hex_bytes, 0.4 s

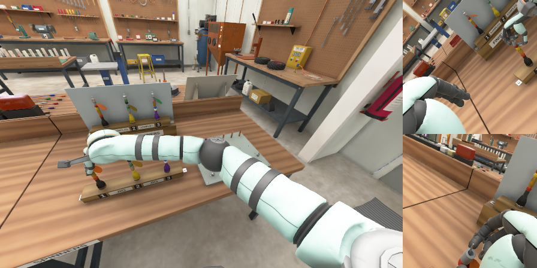R -373 405 282, -42 88 -23, -58 -6 81, 14, tips 14 20 91, 15 58 92, 5 36 59. L -457 231 -2, 0 100 0, 34 0 -94, 81, tips 13 10 103, 18 -89 104, 3 -90 105. Base. Head -20 32. Camera 549, 3 63 77, 100 -5 0

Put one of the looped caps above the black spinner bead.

7F58027DC800800800D3F8008008007F47FD80080080B80E800800800800800800000800800800800800800800800800800800800800800
